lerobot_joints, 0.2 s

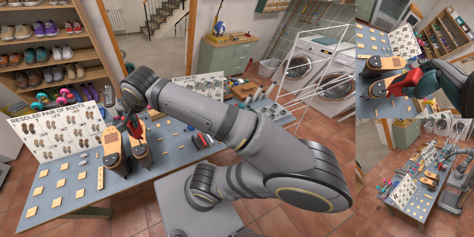R joints -45 -30 -6 115 -9 57 6, 317 186 410, 3 -3 -100, 83 56 1, 36, tips 17 14 104, 17 63 105, 3 64 106. Torso joints 574. Base. Head -22 50. Camera 10 130 742, 60 -24 -77, -37 -93 0
{"j1.pos": -44.7, "j2.pos": -29.6, "j3.pos": -6.1, "j4.pos": 115.0, "j5.pos": -9.0, "j6.pos": 57.1, "j7.pos": 5.8, "grip.pos": 45, "thumb_x.pos": 16.7, "thumb_y.pos": 14.2, "thumb_z.pos": 104.5, "index_x.pos": 17.3, "index_y.pos": 62.7, "index_z.pos": 105.2, "middle_x.pos": 2.9, "middle_y.pos": 63.7, "middle_z.pos": 105.5, "t1.pos": 573.7, "forward.pos": 0.0, "left.pos": 0.0, "turn_left.pos": 0.0, "pan.pos": -21.9, "tilt.pos": 50.0}

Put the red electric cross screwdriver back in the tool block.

{"j1.pos": -44.7, "j2.pos": -29.6, "j3.pos": -6.1, "j4.pos": 114.9, "j5.pos": -9.0, "j6.pos": 57.3, "j7.pos": 5.8, "grip.pos": 26, "thumb_x.pos": 18.7, "thumb_y.pos": 42.2, "thumb_z.pos": 96.5, "index_x.pos": 16.7, "index_y.pos": 47.5, "index_z.pos": 101.3, "middle_x.pos": 3.7, "middle_y.pos": 52.4, "middle_z.pos": 101.9, "t1.pos": 573.8, "forward.pos": 0.0, "left.pos": -0.2, "turn_left.pos": 0.0, "pan.pos": -21.9, "tilt.pos": 49.9}
